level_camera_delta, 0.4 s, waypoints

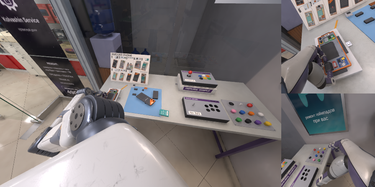R 475 255 65, 18 57 80, 98 -7 -18, 96, tips 15 -12 123, 21 106 124, 4 106 125, -13 107 122, -28 104 102. L -311 648 534, 23 97 -7, -9 -5 -99, 17, tips 17 -24 107, 17 -70 108, 7 -43 74, -10 -41 63, -22 -39 59. Base. Head 57 46. Camera 671, 0 72 69, 100 0 0

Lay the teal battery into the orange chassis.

R500500500 L500461500500500500501t500500500i500500500m500500500r500501503l501500501
